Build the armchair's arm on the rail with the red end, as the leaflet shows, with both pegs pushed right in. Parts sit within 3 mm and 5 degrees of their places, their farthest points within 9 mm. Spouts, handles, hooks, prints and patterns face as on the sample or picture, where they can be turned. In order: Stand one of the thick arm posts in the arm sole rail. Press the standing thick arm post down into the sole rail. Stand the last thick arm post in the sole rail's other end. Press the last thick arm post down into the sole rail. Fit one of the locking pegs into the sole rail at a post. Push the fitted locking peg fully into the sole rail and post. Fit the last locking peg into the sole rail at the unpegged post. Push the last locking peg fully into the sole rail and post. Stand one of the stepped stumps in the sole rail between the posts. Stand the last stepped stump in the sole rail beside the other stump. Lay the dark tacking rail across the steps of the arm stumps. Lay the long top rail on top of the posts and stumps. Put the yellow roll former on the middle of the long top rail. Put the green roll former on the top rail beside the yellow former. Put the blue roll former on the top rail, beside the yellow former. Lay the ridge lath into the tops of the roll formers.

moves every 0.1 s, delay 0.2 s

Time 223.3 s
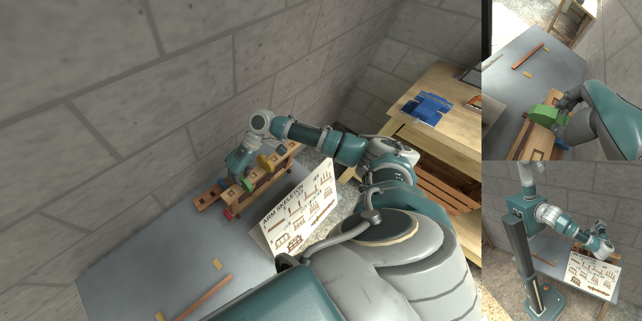C556 R500653331505600494424500435015t515530625i525559626m507561625r490543556l478542551e581594311 E473556

Rt500498500i500503500m500503500
Rt500492500i500510500m500508500r500498504l500499503
Rr500499504
Rt500496500i499506499m499505500r500498507l501498506
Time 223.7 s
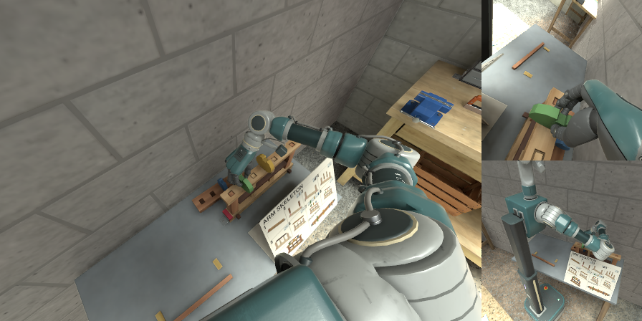C556 R500654330505600494424500435022t515527625i525563626m507564625r490543556l478541551e581594311 E473556

hold
Rt500502500r499500504l500500503
Rt500501500r500500502l500500502
R499494499r500500502l500500502
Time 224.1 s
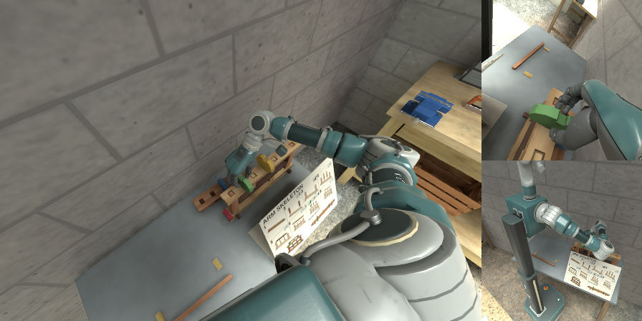C556 R500654330506600494424500435031t515523625i524569625m506569625r490541563l479539557e581594311 E473556

R499484499
R499476499
R500472499r500499501
R500477500
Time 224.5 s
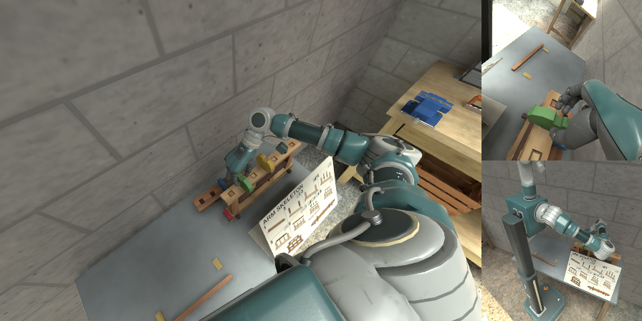C556 R499648330506600494424500435030t515524625i524569625m506569625r490541565l478539559e582592311 E473556

R500489499
hold
hold
R495488502t500498500i500502500m500502500
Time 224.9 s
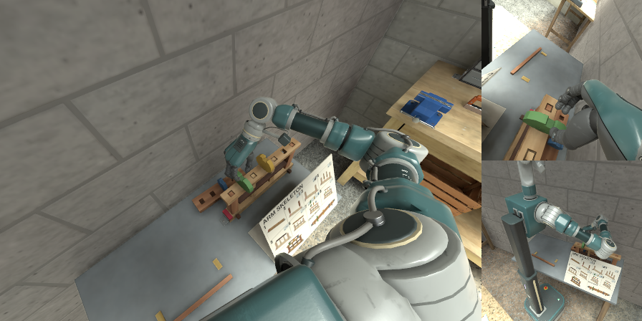C556 R500642331506600494424500435030t515524625i524569625m506569625r490540566l479539559e583590312 E473556

R489477507
R478478517501500500500m500502500
R469487526
R466501529
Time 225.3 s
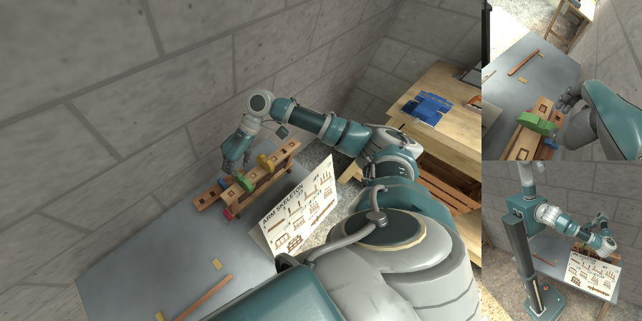C556 R494635335505600494424500435034t515522625i524571625m506571625r490540566l479539559e577590316 E473556

R468515527e462507515
R476530520500501501500
R484541514501501501500
R490548508
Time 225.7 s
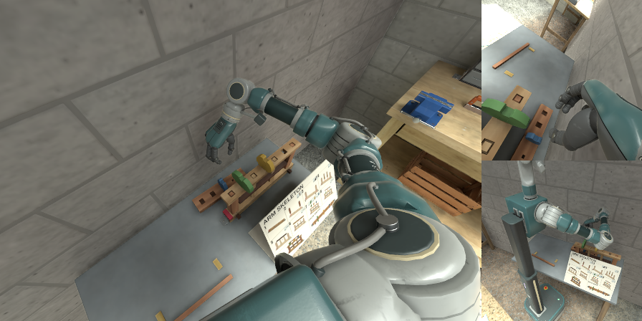C556 R481644347505600494423500436034t515522625i524571625m506571625r490540566l479539559e562594321 E473556

R493549505
R494550503501500501500
R496550502
R498546500
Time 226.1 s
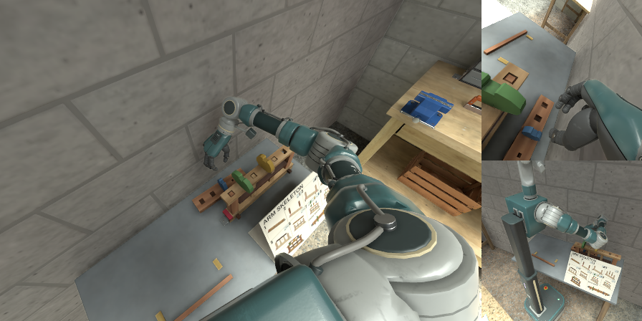C556 R478663350504600494423500436034t515522625i524571625m506571625r490540566l479539559e552601319 E473556

R499542499
R499536499
R499528499501501501500
R499516498
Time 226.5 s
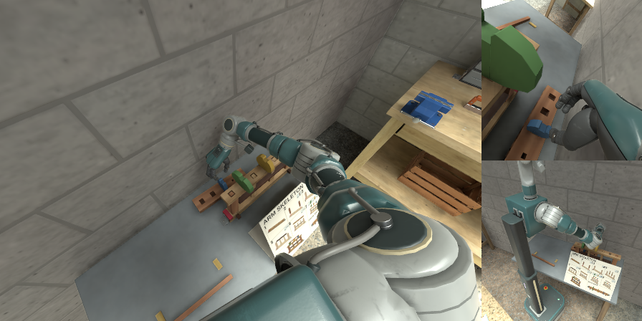C556 R477682351504600495423500436034t515522625i524571625m506571625r490540566l479539559e544607317 E473556

hold
R500499499
hold
R500501499
R500514500
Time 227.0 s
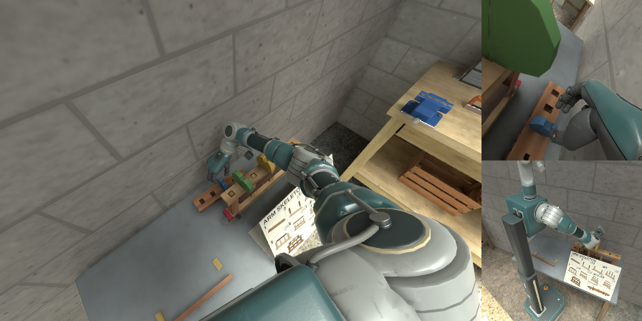C556 R477686351503600495423499437034t515522625i524571625m506571625r490540566l479539559e543609316 E473556

R500528500
R500531500
R500525499
R500514498
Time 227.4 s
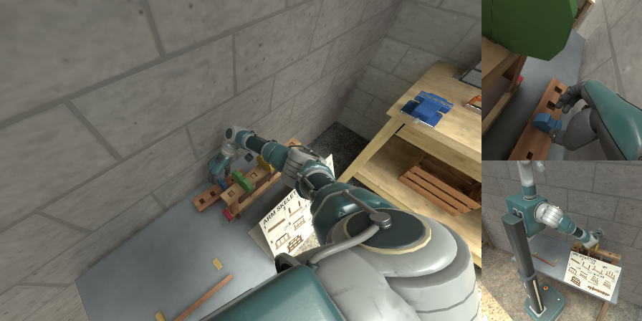C556 R477694351503600495423499437034t515522625i524571625m506571625r490540566l479539559e535610315 E473556

hold
hold
hold
Rt500504500i500498500m500497500
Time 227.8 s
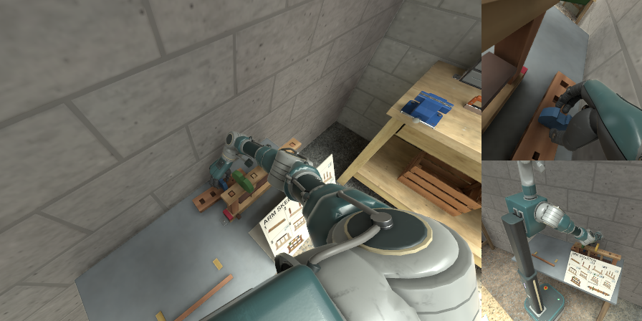C556 R478700351503600496423500437034t515522625i524571625m506571625r490540566l479539559e531611314 E473556

Rt500506500i500496500m500495500
Rt500506500i500496500m500495500
Rt500506500i500496500m500495500
Rt500505500i500496500m500495500
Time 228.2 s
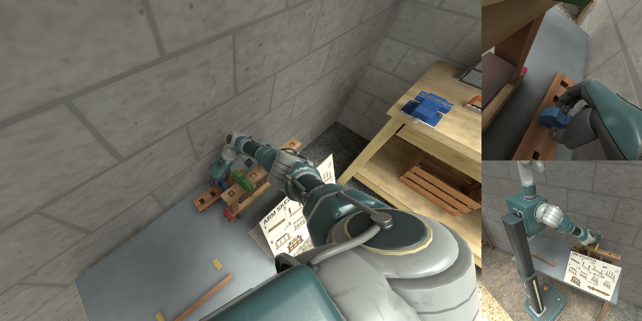C556 R478700351503600496423500437025t515527625i524568625m506567625r490540566l479539559e531611314 E473556

Rt500505500i500496500m500495500
Rt500505500i500496500m500495500
Rt500505500i500496500m500495500
Rt500500499i500496500m500500499
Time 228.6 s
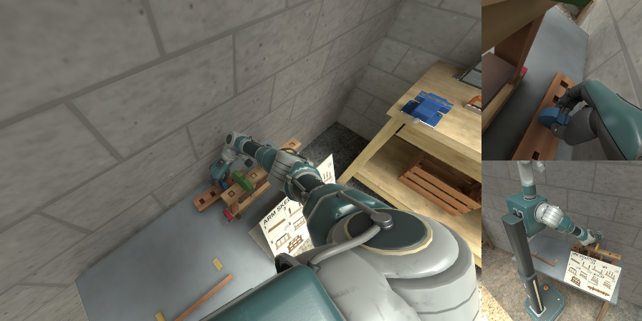C556 R477700351503600496423500437016t515532625i524563625m506562626r490540566l479539559e531611314 E473556

Rt500503499i499500500m500498499
Rt501513496i499496498m500494497r500500499
Rt502523492i498493497m499489496r500500497l500500497
R499498498t503528489i498488496m499487494l501500497
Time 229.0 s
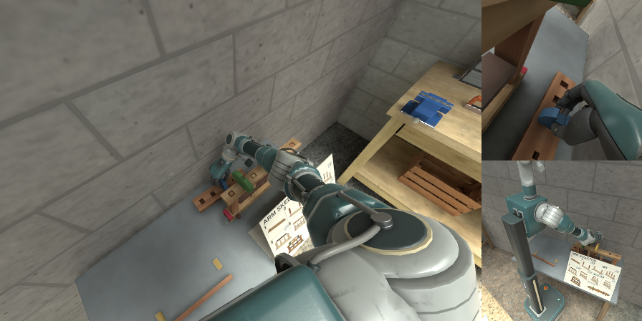C556 R478700351503600496423500437014t515532625i524562625m506561625r490540566l479539559e531611314 E473556

R499492498m499487494r500500497
R500485499t502525490r500500497l501501498
R501479499l500500498e517494505
R501476498r500500497l500500498
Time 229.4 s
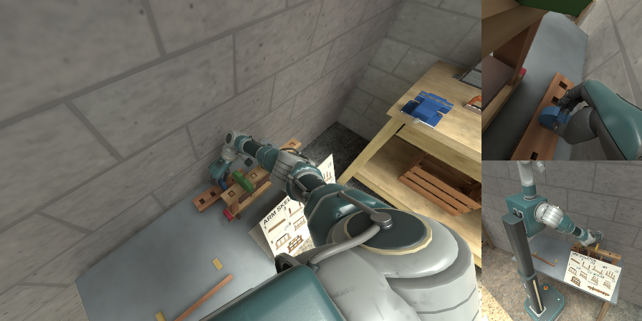C556 R477695352503600496423500437012t515535624i523562625m506561625r490540562l479540555e534610314 E473556

R500476498r500500497l500500498
R500478498
R500486499r500501498l500501498
hold
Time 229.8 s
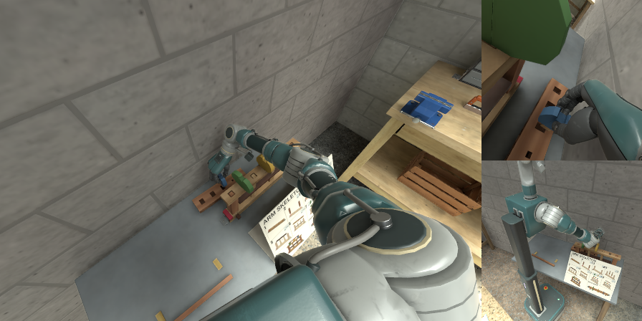C556 R477687351503600496423500437012t515534624i523562625m506561625r491540559l479540553e542608316 E473556

hold
Rr499501499l500501499
R499496499
R500483499501499500500
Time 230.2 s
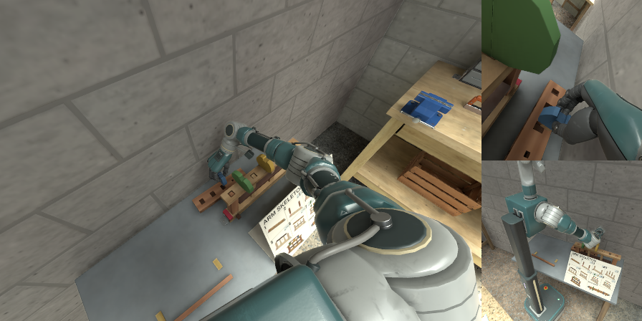C556 R477686351503600495423499437012t515534624i523562625m506561625r490541557l478541552e543608316 E473556

R501467499r500501499
R502455499500499500500
R504449500500499500500
R506446501500498500500e519481510
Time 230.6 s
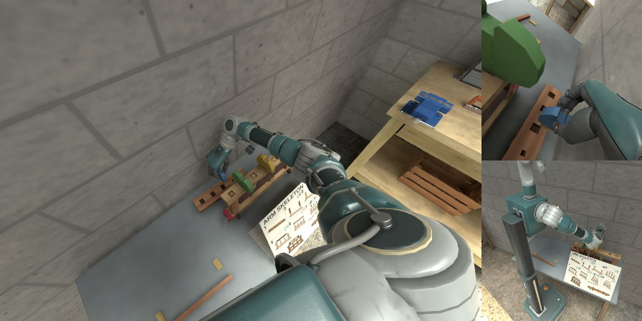C556 R478671352503600496424500435012t515534624i523562625m506561625r490542556l478542551e549605318 E473556

R508445501499498500500e518479510
R512445502499498500500e517479508
R517447503
R523450504500499500500
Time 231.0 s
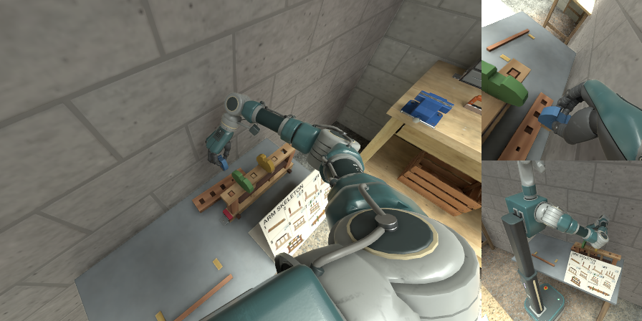C556 R482650353503600496425500434012t515534624i523562625m506561625r490542556l478542551e558596322 E473556

R528454506500498501500t501525490r500501499
R535461508
R542468510499498500500
R548479511
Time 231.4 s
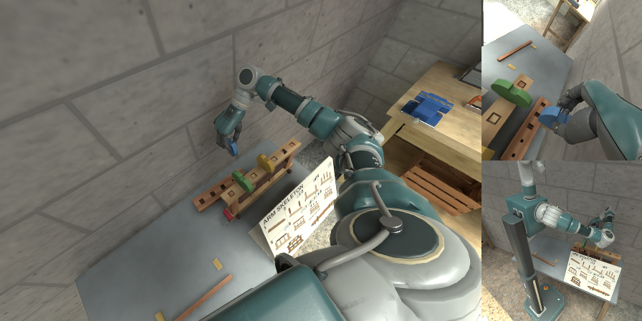C556 R494630356502600496427499432012t515534624i523562625m506561625r490543556l478542551e567588323 E473556

R551489513500498500500
R553498513500498500500e521487493
R552504512e518488494
R551510512500499500500
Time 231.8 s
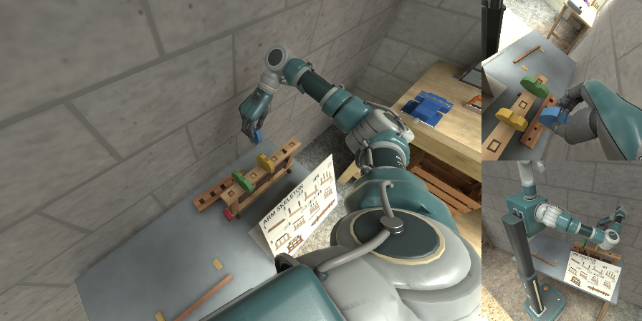C556 R516624363502600496429498430012t515534624i523562625m506561625r490543556l478542551e577582320 E473556

R549516512500498500500
R542526511500498500500
R533534508500498499500
R520535503
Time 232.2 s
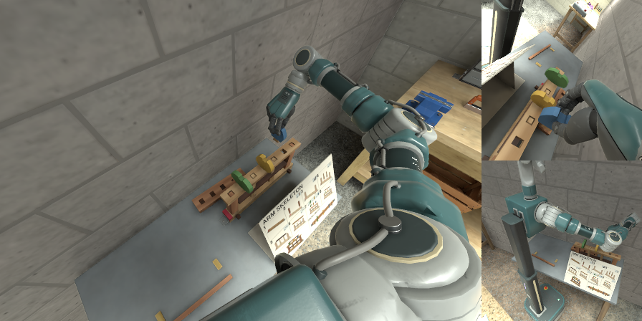C556 R537632370501600496430497429012t515534624i523562625m506561625r490543556l478542551e581580318 E473556

R508528500500499500500
R502516499
hold
hold
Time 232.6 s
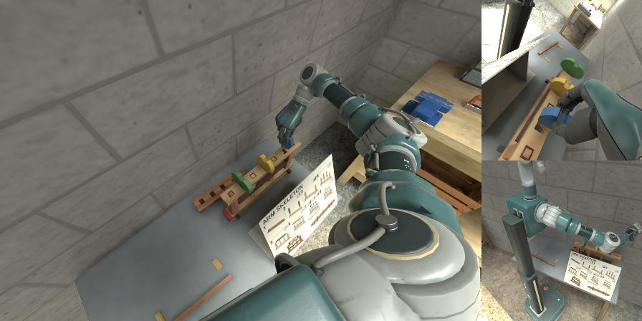C556 R543644371501600495431497427012t515534624i523562625m506561625r490543556l478542551e579584318 E473556

hold
R500507498500501499500
R500514498500502499500
R499515498500502499500
R500511498
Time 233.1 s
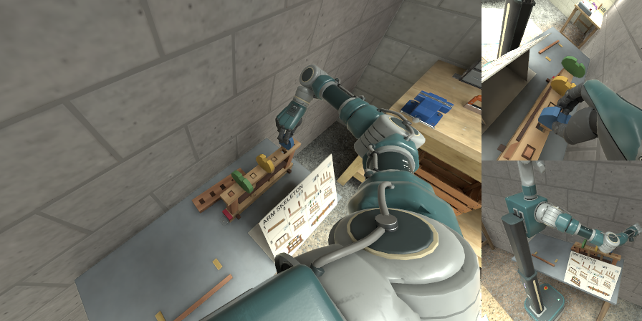C556 R543646371502600495431498428012t515534624i523562625m506561625r490543556l478542551e578585318 E473556

R500506497
hold
R499500498
hold
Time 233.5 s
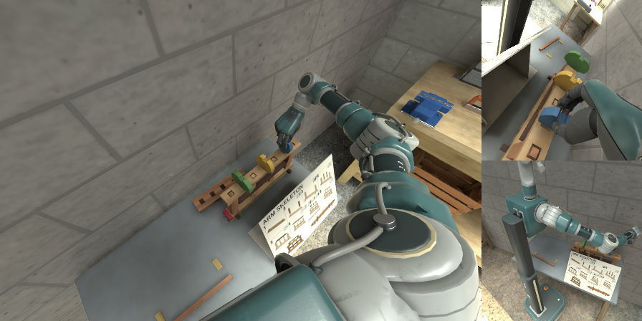C556 R543650371502600495430498429012t515535624i523562625m506561625r490543556l478542551e578586318 E473556

R499501498
R499506498
R500511498
R500509498
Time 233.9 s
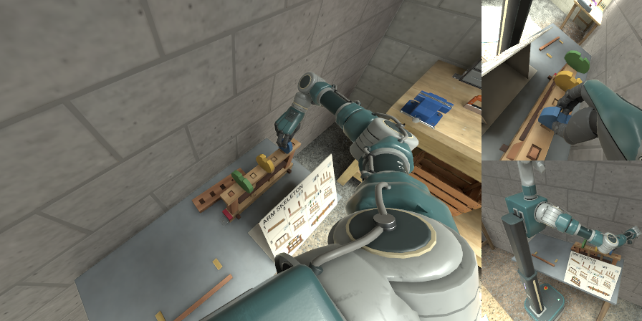C556 R543651371502600495430498429012t515535624i523562625m506561625r490543556l478542551e577586318 E473556

hold
hold
R500501498
Rt501518493i499491497m499490496
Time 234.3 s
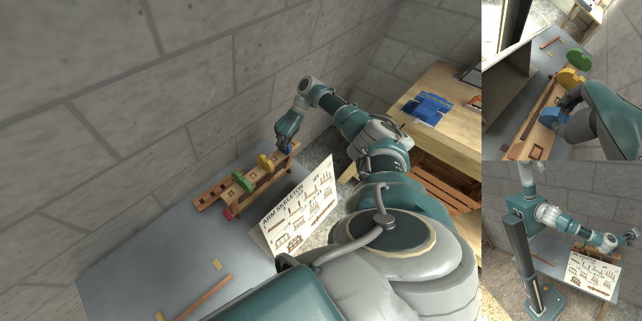C556 R543653371502600495430498429012t515534624i523562625m506561625r490543556l478542551e576587318 E473556

Rt500506498i500497499m500497499
Rt500499500i500501500m500501500
Rt500499500i500502500
Rt500499500i500502500m500502500
Rt500498500i500502500m500502500
R499499498500500500500t500494500i500505500m500506500r500499501l500499501
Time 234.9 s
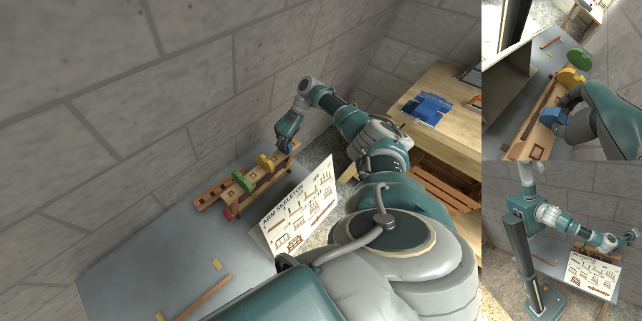C556 R543654371502600495430498429017t514532624i523564625m506563625r490543556l478542551e576587318 E473556

Rt501492500i500506500m500506500r500497503l500498504
Ri500504500r500498506l500499503
Rr500499504l501499506
R500497498t500499500r500500503
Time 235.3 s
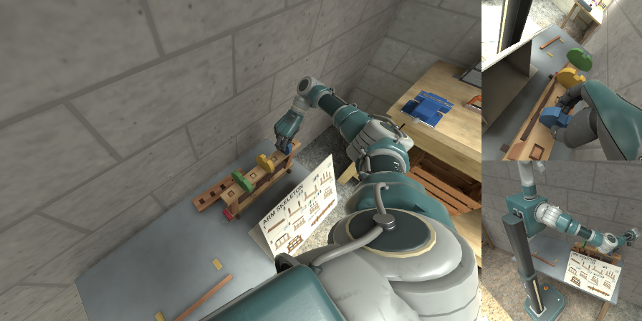C556 R543654371502600495430498429029t515525624i523569625m506569625r490540559l478540554e576587318 E473556

R500488498r500500502l501499504
R499478498r500500502l500500502
R499472498r500500502
R499472498r500500502l500500501e506488502
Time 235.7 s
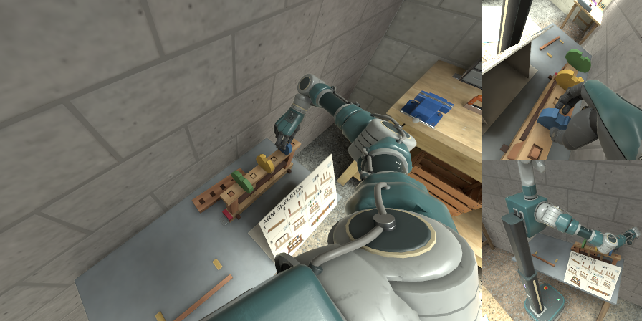C556 R543648371502600495430498429031t515524624i523569625m506569625r490540563l479539559e578586318 E473556

R500482498r500500502
Rr500500502
hold
hold
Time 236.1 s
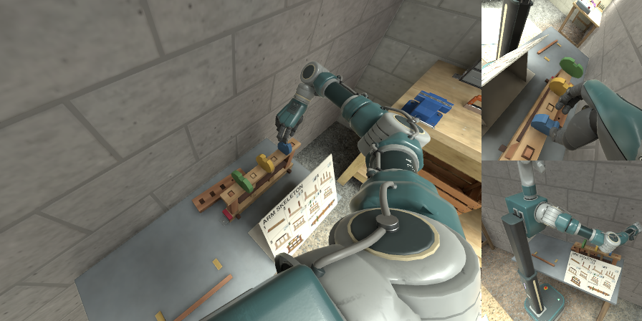C556 R543642371502600495430498429031t515524624i523569625m506569625r490540565l479539560e580582318 E473556

R488495490500505499500t500499500i500501500m500501500
R476490481499510499500
R466488473499513499500
R460489468499515498500
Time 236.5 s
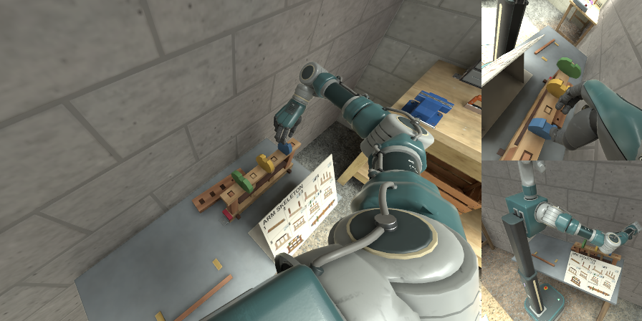C556 R538640367503600494425498434032t515523624i523570625m506570626r490540566l479539560e583582315 E473556

R457490466498516498500
R456491467498517499500
R456491467498517499500e509496493
R456492466498517499500e506496496
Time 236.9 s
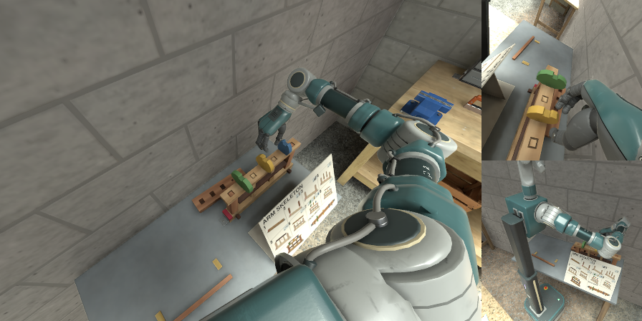C556 R520636353504599491411500454032t515523624i523570625m506570626r490540566l479539560e590582311 E473556

R456493466498517499500
R456494465498517500500
R456495465498517500500
R457496465498518500500
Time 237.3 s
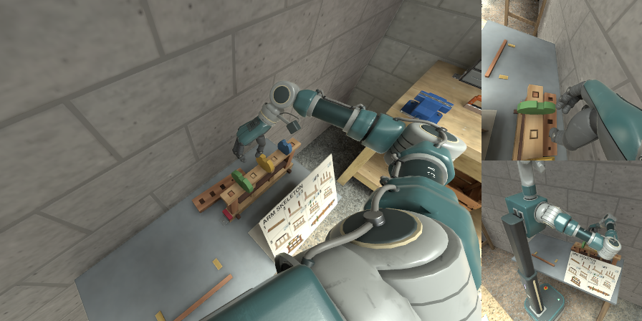C556 R499633336503599486402501481032t515523624i523570625m506570626r490540566l479539560e591581310 E473556

R458497464497518500500
R459500463497517500500
R459502462497517500500
R460505461497517500500
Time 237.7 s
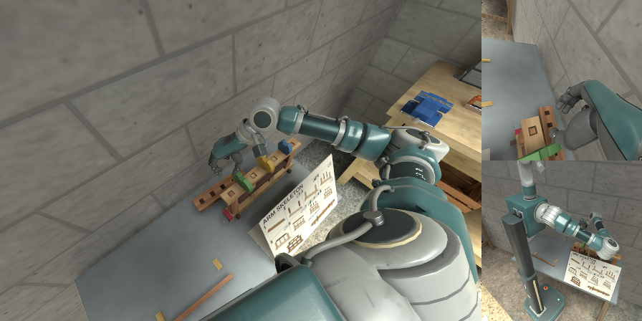C556 R484632322501598482400501503032t515523624i523570625m506570626r490540566l479539560e586587311 E473556

R462509460497517500500
R464512460497518500500
R466514459498518500500
R469518458498517500500
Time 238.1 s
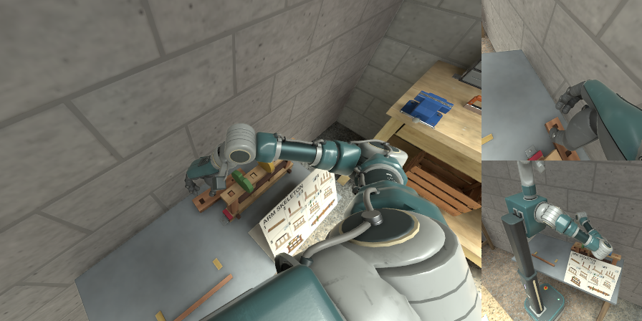C556 R468635305496597478404503528032t515523624i523570625m506570626r490540566l479539560e574601311 E473556

R473521457498517501500
R477523456498518501500
R483526455498518501500
R487528454498517501500
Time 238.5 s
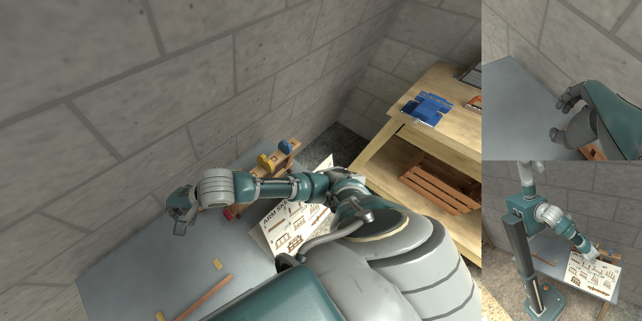C556 R456644286490597476414504552032t515523624i523570625m506570626r490540566l479539560e561619300 E473556

R492529454498517501500
R495530454498516501500e497521449
R499531454499515501500e502515451
R503532455499513501500e506510453
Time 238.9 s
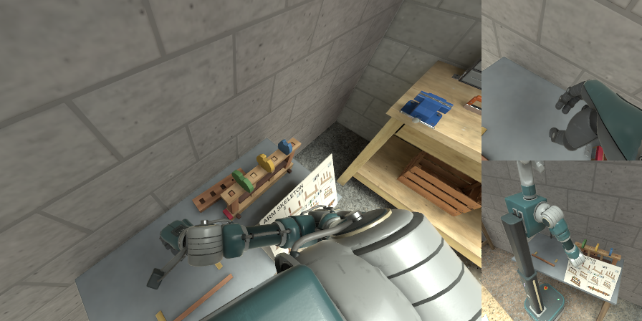C556 R452658264482595476432506573032t515523624i523570625m506570626r490540566l479539560e557631279 E473556

R504534456500508501500e508506460
R504536459
R504539462
R504543466
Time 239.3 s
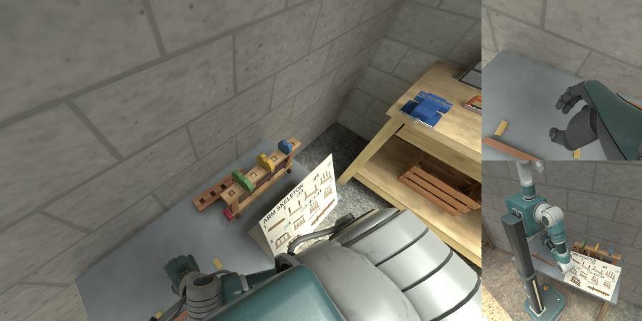C556 R454671248478595477440505580032t515523624i523570625m506570626r490540566l479539560e560634261 E473556

R503546472e500500485
R502546479e497501490
R501540488e496502494
R500530494
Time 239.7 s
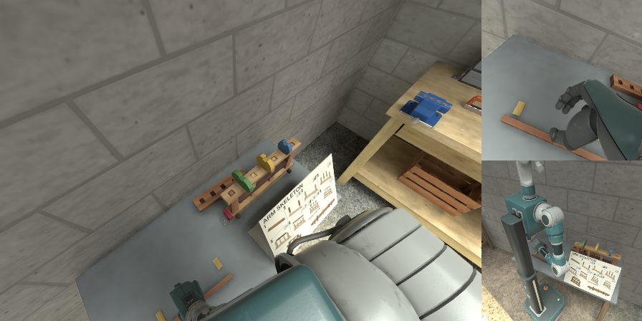C556 R456691235478595478440505580032t515523624i523570625m506570626r490540566l479539560e560634254 E473556

R499516499
R499506500
hold
hold
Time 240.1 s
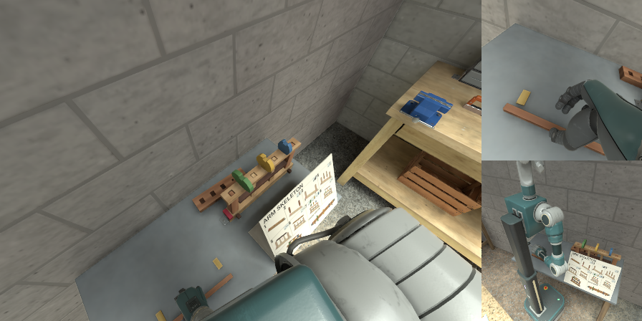C556 R456699234478595477440505580032t515523624i523570625m506570626r490540566l479539560e559635252 E473556

hold
hold
hold
R499501501
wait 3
R499515497
R499530495
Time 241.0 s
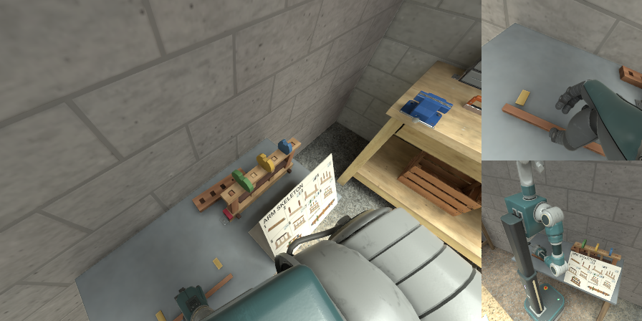C556 R456699234478595477440505580032t515523624i523570625m506570626r490540566l479539560e559635253 E473556

R499532496
R499526499
R500515500499499500500
hold
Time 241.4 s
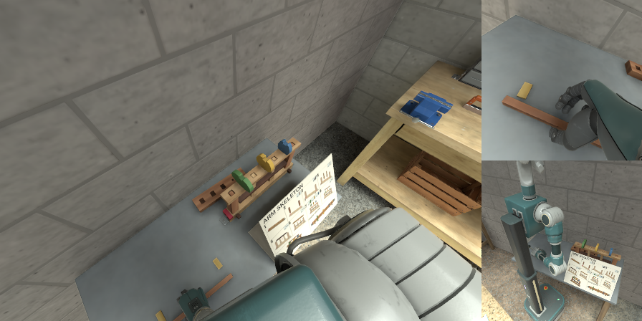C556 R456710233478595477440505580032t515523624i523570625m506570626r490540566l479539560e555636250 E473556

hold
Rm500501501
Rt500503500i500498500m500498501
Rt500506500i500496500m500496500
Rm500496500
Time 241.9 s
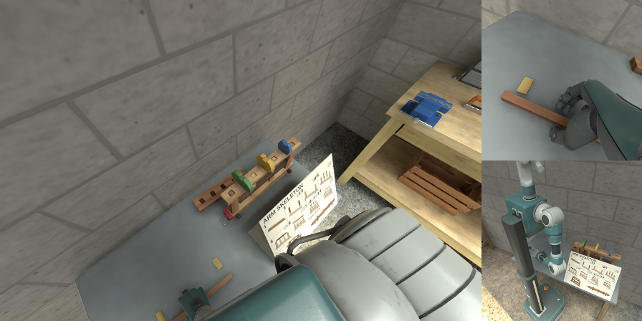C556 R456712233478595477439505579032t515523624i523570625m506570625r490540566l479539560e555636251 E473556

Rt500505500i500496500m500495500
Rt500505500i500496500m500496500
Ri500496500m500496500
Rt500504500i500496500m500496500
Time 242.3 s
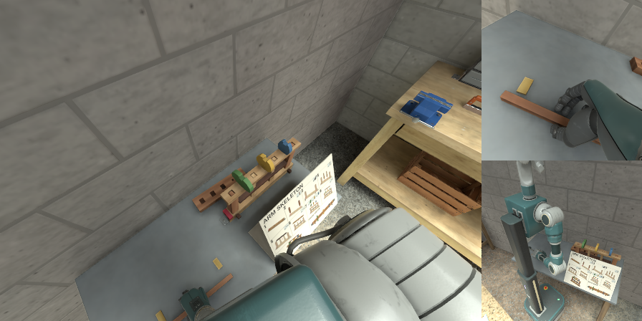C556 R456712233478595477439505579018t515531624i523564625m506564625r490540566l479539560e555636251 E473556

Rt500504500i500496500m500496501
Rt500505500i500496500m500496501
Rt500500499i500495500m500501500
Rt500508498i500497499m500498499
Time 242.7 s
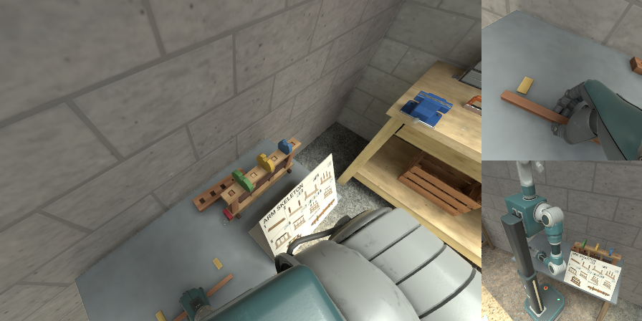C556 R456712233478595477439506579013t515533625i524561626m507561626r490540566l479539560e555636251 E473556

Rt502520493i499492497m499492496r500500498l500500498
Rt503531487i498488495m499486494r500500497l501500497
Rt504531485i497485494m499485493
R499499500t504531486i497484494m499485493r500500497l501501497e499500503
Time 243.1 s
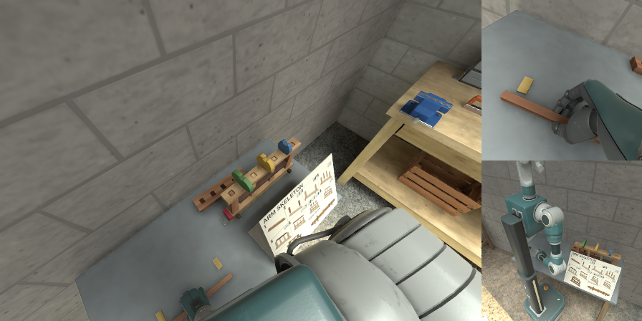C556 R456712233478595476439506579010t515535624i524560625m506561625r490540564l479539558e555636251 E473556

R499489500t502523491i498487495m499488495r500500497e502499504
R498477500t502521492i498488496m499489496l500500498e506498503
R499470499r500500497l500500498e508498502
R499469499m499489495l500500498e508498502
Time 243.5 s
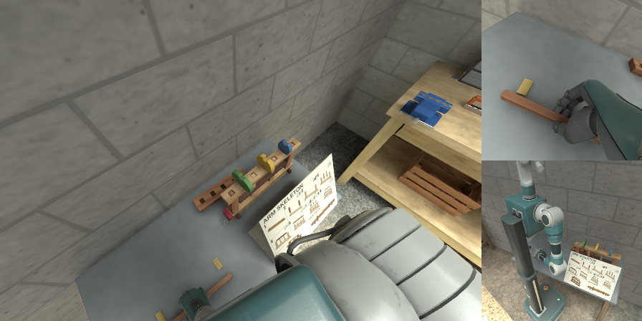C556 R456706233478595476439506579010t515535624i524560625m506561625r490540560l479540555e556635252 E473556

R499480499t503523490i498487495m499488494r500501497l500501498e505499501
Rt503526489i498486495m499487494l500501498
Rt503529487i498484494m500486493
Rt504530486i498484493m500485493r499501499l500501498
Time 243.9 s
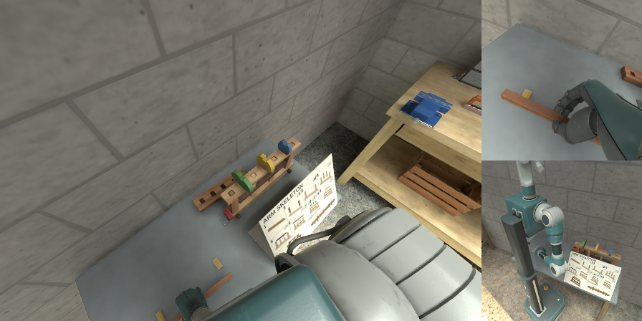C556 R456699233479595476439506579010t515535624i523560625m506560625r490541558l479541553e559635252 E473556

R499498501
R496486505r499501499
R492473511
R487464519e495501513
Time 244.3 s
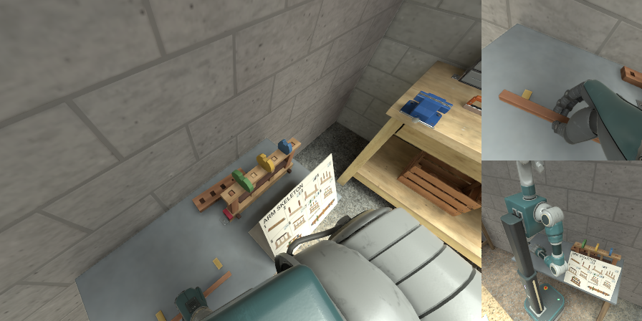C556 R456696234478595476439506579010t515536624i524560625m508560625r490542557l478542551e559635253 E473556

R483460526501499500500m498485492r500501499e490502518
R481459529e486503519
R480459530e482503519
R480459531500499499500e479502520
